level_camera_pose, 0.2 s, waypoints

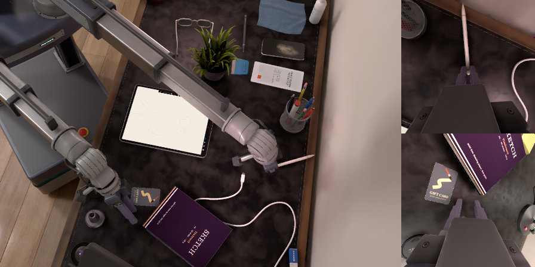R -143 1241 311, 37 87 -32, 16 -40 -90, 30. L 270 1260 470, 29 95 9, 30 0 -95, 8. Camera 1274, 4 91 42, 100 -4 0
R464810328537587468516460410030 L567815368529595509530500405008

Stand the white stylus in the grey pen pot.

R464809328 L568813367529595509530500405000
